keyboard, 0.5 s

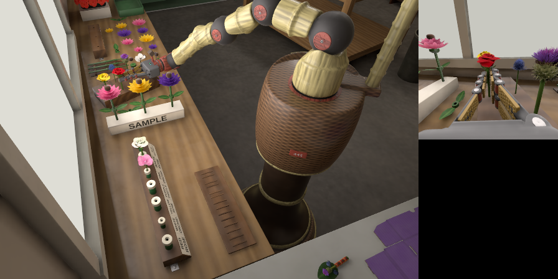R -413 809 1152, -84 0 -54, -54 0 84, 7. Base. Camera 1772, 0 73 68, 100 0 0

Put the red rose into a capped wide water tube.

> a1 r22 x1
